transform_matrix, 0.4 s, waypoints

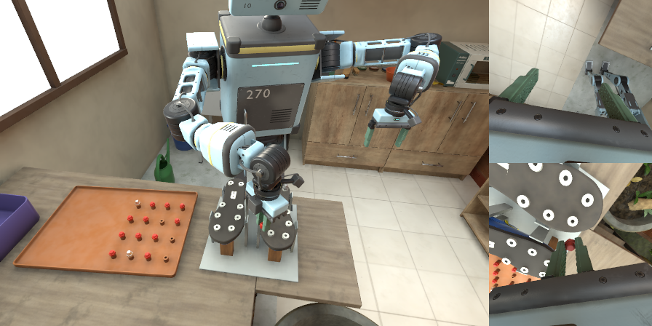R 592 -155 189, -1 -2 -100, 92 39 -2, 16. L 377 330 248, 0 1 -100, -20 -98 -1, 100. Base. Camera 1040 -307 768, -77 17 -62, 20 98 1
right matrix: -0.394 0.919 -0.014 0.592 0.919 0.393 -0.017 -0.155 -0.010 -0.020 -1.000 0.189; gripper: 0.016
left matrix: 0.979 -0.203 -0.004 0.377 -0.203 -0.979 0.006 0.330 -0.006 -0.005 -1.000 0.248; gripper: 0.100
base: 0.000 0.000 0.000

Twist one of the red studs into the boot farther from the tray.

right matrix: -0.612 0.791 -0.008 0.603 0.791 0.612 -0.014 -0.095 -0.006 -0.015 -1.000 0.189; gripper: 0.000
left matrix: 0.979 -0.203 -0.004 0.377 -0.203 -0.979 0.005 0.330 -0.005 -0.004 -1.000 0.248
